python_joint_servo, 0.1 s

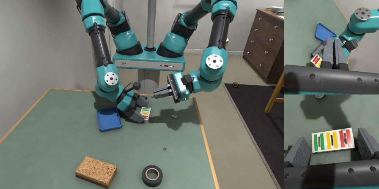R joints -5 60 83 57 43 54, 666 4 25, 8 82 -56, 100 -9 1, 94. L joints 0 54 74 67 58 94, 738 60 165, 21 -94 -28, -76 -34 55, 2. Camera 1310 47 537, -83 -6 -55, -9 100 2
right.servo_j([-0.096, 1.052, 1.455, 0.990, 0.752, 0.944])
right.gripper.move(0.094)
left.servo_j([0.000, 0.934, 1.296, 1.164, 1.018, 1.635])
left.gripper.move(0.002)

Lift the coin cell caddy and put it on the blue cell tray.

right.gripper.move(0.071)
left.servo_j([0.000, 0.934, 1.296, 1.162, 1.017, 1.637])
left.gripper.move(0.000)
